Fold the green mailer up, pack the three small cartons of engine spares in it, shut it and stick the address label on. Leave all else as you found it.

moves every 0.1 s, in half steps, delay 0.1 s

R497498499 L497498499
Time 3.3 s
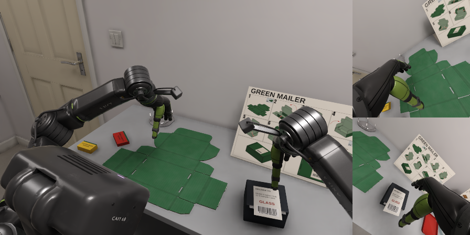C530 R565610373500600500536500593096t515488623i521606624m504606625r487607622l472604602e589602294 L488608424499600500464500407096t515512623i521394624m504394625r487393622l472396602e410594400

R497494499 L497494499
R497486499e500488500 L497486499e500488500
R496474498e500476500 L496476498e500476500
R496462498e500466500 L496464498e500466500
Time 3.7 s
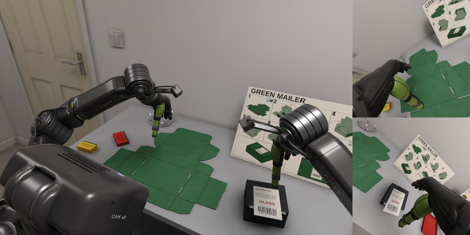C530 R565608373500600500536500593096t515488623i521606624m504606625r487607622l472604602e589601294 L488606424499600500464500407096t515512623i521394624m504394625r487393622l472396602e410593400

R497454499e498460501 L497456499e502460499
R497448499e498458504 L497448499e503456498
R497454499e499460503 L497454499e502460499
R497460499e500462500 L497458499e500462500
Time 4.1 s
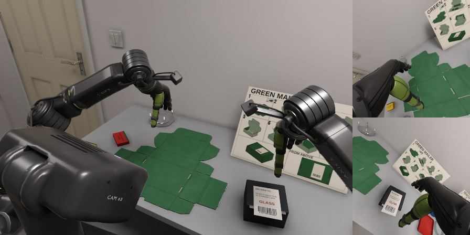C530 R565597373500600500536500593096t515488623i521606624m504606625r487607622l472604602e589590295 L487595424499600500464500407096t515512623i521394624m504394625r487393622l472396602e411582400

R497462499e500464500 L497462499e500464500
R496464498e500466500 L496464498e500466500
R496462498e500466500 L498464497e500466500
R497462499e500466500 L496464498e500466500
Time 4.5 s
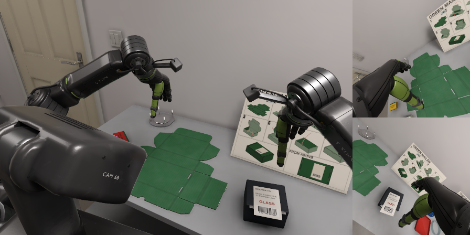C530 R564589373500600500536500593096t515488623i521606624m504606625r487607622l472604602e589582295 L488587424499600500464500407096t515512623i521394624m504394625r487393622l472396602e411574400

R497464499e500466500 L497466499e501466502
R497462499e500464500 L497462499e501464502
R497458499e500462500 L497458499e500462500
R496458498e500462500 L496458498e500462500
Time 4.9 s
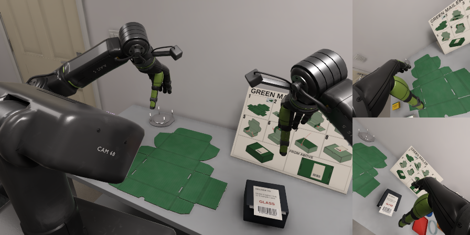C530 R565582373500600500536500593096t515488623i521606624m504606625r487607622l472604602e589576295 L488581424499600500464500407096t515512623i521394624m504394625r487393622l472396602e411569400

R496460498e500464500 L496460498e500462500
R497464499e502464499 L497464499e500464500
R497462499e500464500 L497462499e501464502
R496460498e500462500 L497460499e501462502
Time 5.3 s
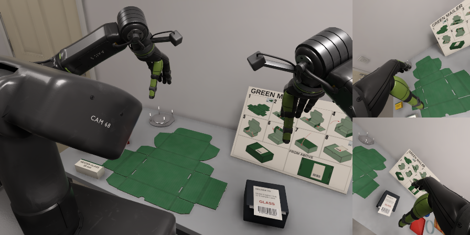C530 R565573373500600500536500593096t515488623i521606624m504606625r487607622l472604602e589566295 L488571424499600500464500407096t515512623i521394624m504394625r487393622l472396602e411558400

R496456498e500460500 L496456498e500460500
R497456499e500460500 L496458498e500462500
R497462499e500462500 L496464498e498464501
R496474498e502470496 L497476499e498472504
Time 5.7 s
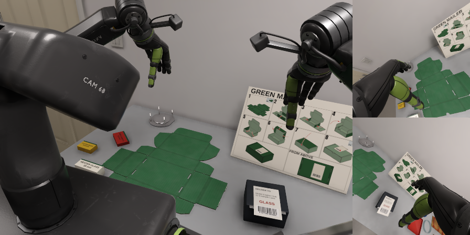C530 R565565373500600500536500593096t515488623i521606624m504606625r487607622l472604602e589557295 L488563424499600500464500407096t515512623i521394624m504394625r487393622l472396602e410550400

L497488499
hold
hold
hold
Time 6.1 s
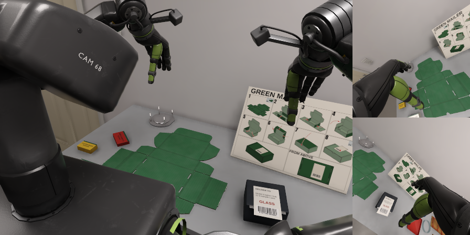C530 R565564373500600500536500593096t515488623i521606624m504606625r487607622l472604602e589556294 L488562424499600500464500407096t515512623i521394624m504394625r487393622l472396602e410548400

hold
hold
R497496499 B501505498
B505517492
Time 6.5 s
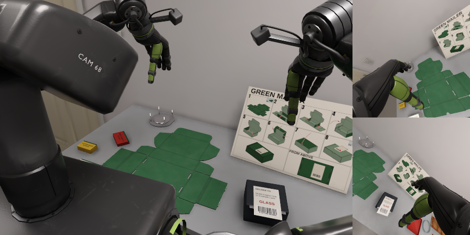C530 R565564373500600500536500593096t515488623i521606624m504606625r487607622l472604602e589555294 L488561424499600500464500407096t515512623i521394624m504394625r487393622l472396602e410548401

B509532485
B513544480
B515551478
B516553477
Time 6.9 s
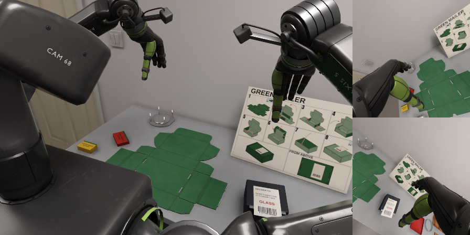C530 R556563377500600500540500592096t515488623i521606624m504606625r487607622l472604602e579555298 L481561432499600500460500408096t515512623i521394624m504394625r487393622l472396602e403548410

B514548478
B511538483
B507525489
B503510495
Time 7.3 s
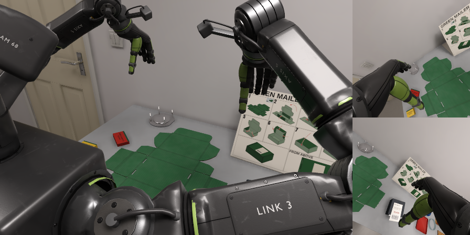C530 R543563385500600500546500589096t515488623i521606624m504606625r487607622l472604602e562555302 L472562444499600500455499411096t515512623i521394624m504394625r487393622l472396602e394548426

hold
hold
hold
hold
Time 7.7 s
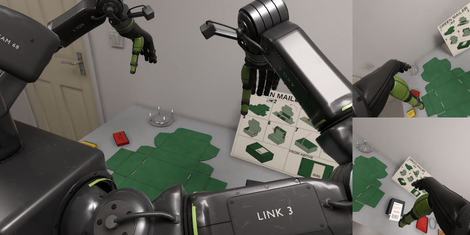C530 R545564383500600501546500589096t515488623i521606624m504606625r487607622l472604602e560555303 L474561442499600501454500411096t515512623i521394624m504394625r487393622l472396602e394548428

hold
hold
hold
hold
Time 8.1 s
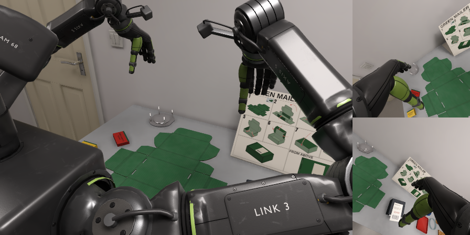C530 R543563384500600500546500589096t515488623i521606624m504606625r487607622l472604602e560555303 L473562444499600500454500411096t515512623i521394624m504394625r487393622l472396602e393548428

hold
hold
L497500499499500498500
L498502497495500496500
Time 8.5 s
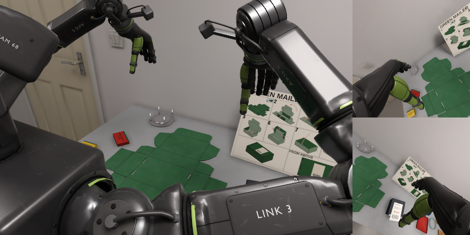C530 R544564384500600500546500589096t515488623i521606624m504606625r487607622l472604602e560555303 L473561443499600500454500411096t515512623i521394624m504394625r487393622l472396602e393548428

L504502491491500492500e494502501
L510504485488500486500e491500500
L512506481483500482500e488504502
L517506477476500479500e486508503
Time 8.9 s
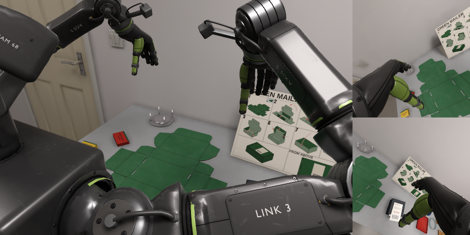C530 R544564384500600500546500589096t515488623i521606624m504606625r487607622l472604602e560555303 L476563441506600493454496411096t515512623i521394624m504394625r487393622l472396602e392548428

L518504471469498474500e481508504
L520502466463498471500e477508504
L521496460458496466500e475510505
L521488456451492466500e472512504
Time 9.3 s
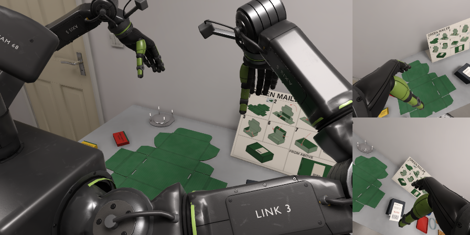C530 R544563384500600500546500589096t515488623i521606624m504606625r487607622l472604602e560556303 L481564433526591469453483413096t515512623i521394624m504394625r487393622l472396602e388550429

L520480454443488464500e470512503
L520468454434486461500e467512503
L515456457427484461500e465518504
L509442463420482460500e465522504
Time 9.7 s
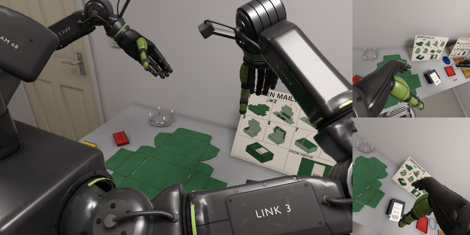C530 R544563384500600500546500589096t515488623i521606624m504606625r487607622l472604602e560555303 L487558422551559438453458422096t515512623i521394624m504394625r487393622l472396602e381552430

L505430472411480461500e462520501
L500420484403478463500e463520500
L495412498395478465500e465520499
L487410514392480467500e469520499
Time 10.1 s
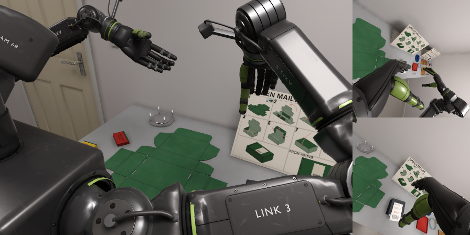C530 R544563384500600500546500589096t515488623i521606624m504606625r487607622l472604602e560555303 L490537417571484432446425461096t515512623i521394624m504394625r487393622l472396602e372557430

L481414531388482469500e469524499
L477426545383484472500e474522499
L474442559380486476500e477526499
L473460570377488478500e481524499
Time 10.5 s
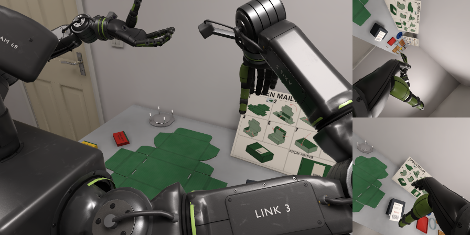C530 R544563384500600500546500589096t515488623i521606624m504606625r487607622l472604602e560555303 L486518428569430483433429522096t515512623i521394624m504394625r487393622l472396602e365561430

L473484575378490480500
L474512577377490485500
L475538574378490489500
L477564564380490492500
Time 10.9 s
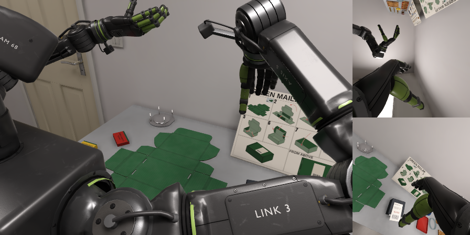C530 R544563384500600500546500589096t515488623i521606624m504606625r487607622l472604602e560556303 L481520448560441554424478561096t515512623i521394624m504394625r487393622l472396602e361566429

L478588554382490495500e487524498
L476606539385488501500e487526498
L475616521390486505500e485522497
L471622502397484508500e486518496
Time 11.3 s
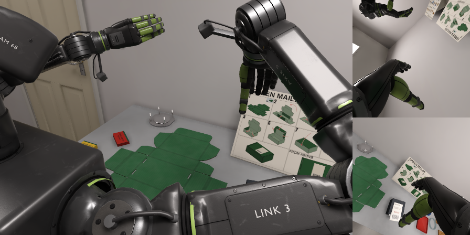C530 R544563384500600500546500589096t515488623i521606624m504606625r487607622l472604602e560555303 L476545458554506584418529550096t515512623i521394624m504394625r487393622l472396602e358570428

L469626486401484512500e491516496
L465622471408482516500
L460614458416480518500
L457604449422482521500
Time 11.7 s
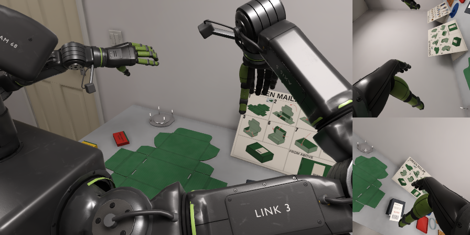C530 R544563384500600500546500589096t515488623i521606624m504606625r487607622l472604602e560555303 L468575453538566564410541511096t515512623i521394624m504394625r487393622l472396602e355574427

L455592445429482522500
L454580443438482521500
L454568443446484522500e494512497
L455554445453486522500e499512498
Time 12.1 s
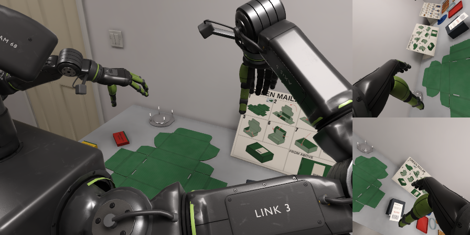C530 R544563384500600500546500589096t515488623i521606624m504606625r487607622l472604602e560555303 L458594439519594529405524483096t515512623i521394624m504394625r487393622l472396602e352576426

L460542449461488520500
L465532455469490518500
L471524466477492516500
L478516473482494513500
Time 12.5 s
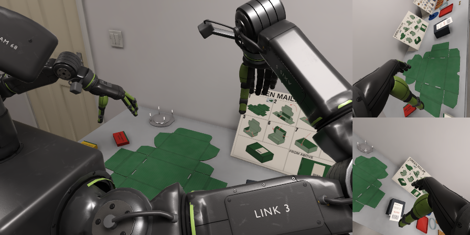C530 R544563384500600500546500589096t515488623i521606624m504606625r487607622l472604602e560556303 L449603429504600506404505471096t515512623i521394624m504394625r487393622l472396602e351577426

L486510483488496507500
L493502492495500503500
L496500498
L497498499500500500500
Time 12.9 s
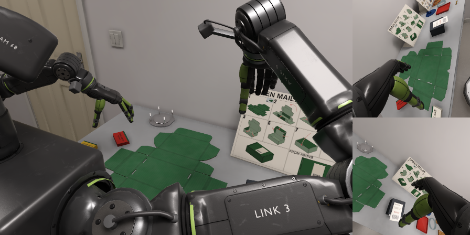C530 R544563384500600500546500589096t515488623i521606624m504606625r487607622l472604602e560556303 L447604427500600500405500470096t515512623i521394624m504394625r487393622l472396602e351577425

hold
hold
L499498498
hold
L498496497
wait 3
R497498499
R492502502502500503500
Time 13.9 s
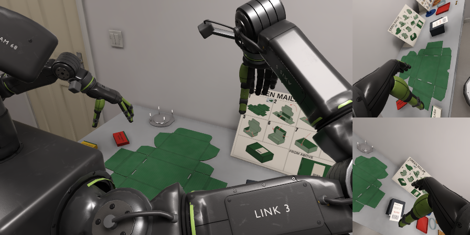C530 R544563384500600500546500589096t515488623i521606624m504606625r487607622l472604602e560556303 L447604427500600500405500470096t515512623i521394624m504394625r487393622l472396602e351577425

R482508505502498508500
R473512509502496515500
R460518511504496523500e502506499
R448522514504496532500e501504497
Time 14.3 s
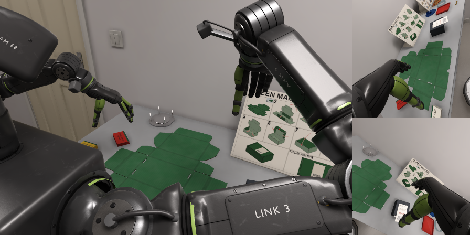C530 R538566387489599502544503590096t515488623i521606624m504606625r487607622l472604602e560557303 L447604427500600500405500470096t515512623i521394624m504394625r487393622l472396602e351577425

R435524516505498541500e502510496
R426524515504500548500e503516498
R417520512502500556500e503518498
R409514510500502564500e503518498
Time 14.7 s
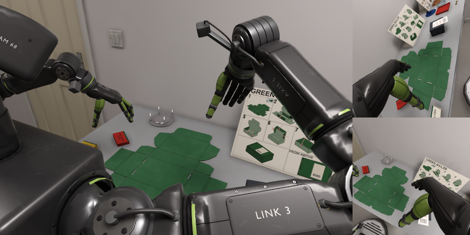C530 R523571390460592505540513590096t515488623i521606624m504606625r487607622l472604602e560559303 L447604427500600500405500470096t515512623i521394624m504394625r487393622l472396602e351577425

R405506508495508572500e504520495
R403498504491512581500e503522494
R408486504484516590500e503524494
R418470505477520598500e503526494
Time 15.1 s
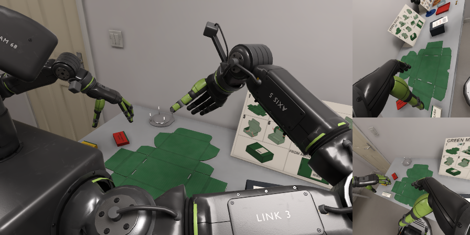C530 R501571392417556505531538587096t515488623i521606624m504606625r487607622l472604602e561563302 L447604427500600500405500470096t515512623i521394624m504394625r487393622l472396602e351577425

R434458510469526603500e502522492
R454448519461530610500e502520492
R477442529453534612500
R503444537448536615500
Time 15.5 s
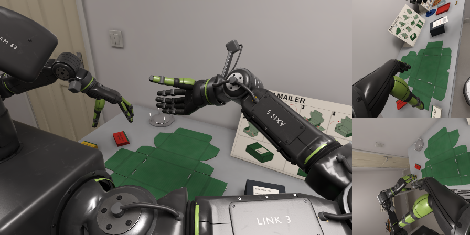C530 R488557398406475524496576565096t515488623i521606624m504606625r487607622l472604602e562568300 L447604427500600500405500470096t515512623i521394624m504394625r487393622l472396602e351577425

R527450547443536618500
R548462556438536618500
R561478559437534616500
R570494559435534617500
